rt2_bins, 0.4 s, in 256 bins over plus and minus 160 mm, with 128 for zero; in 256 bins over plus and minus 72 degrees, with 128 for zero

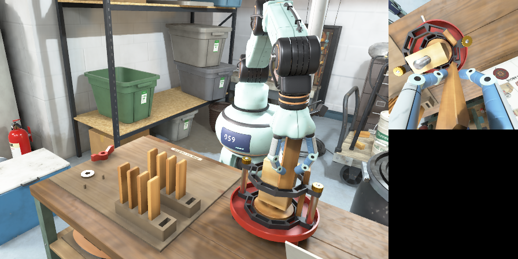R 523 366 220, -11 7 -99, 81 58 -4, 25, tips 0 -20 147, 17 10 147, -17 11 147. Base. Camera 1121 528 549, -74 -54 -39, -60 80 4

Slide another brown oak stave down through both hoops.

0 128 128 157 128 128 128 210 128 128 128 128 128 128 128 128 128 128 128 128
